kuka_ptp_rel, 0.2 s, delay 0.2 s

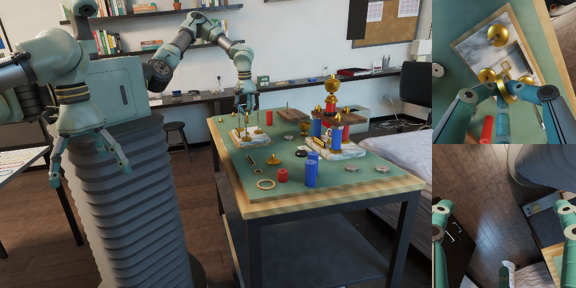R joints 95 38 -74 130 -119 127 139, 354 -146 233, 0 0 -100, 0 100 0, 142, tips 0 -82 147, 71 41 147, -71 41 147. L joints 35 129 -69 120 -89 63 -150, 156 581 153, 0 0 -100, -57 -82 0, 2, tips 0 13 145, 5 -5 145, -5 -5 144. Torso joints 386. Base. Camera 929 -271 463, -71 60 -37, 67 74 -10

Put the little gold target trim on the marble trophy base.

L: PTP_REL {A1 -0.08, A2 -0.19, A3 -0.35, A4 0.08, A5 -0.25, A6 -0.50, A7 0.43}
L: GRIP(39.2)
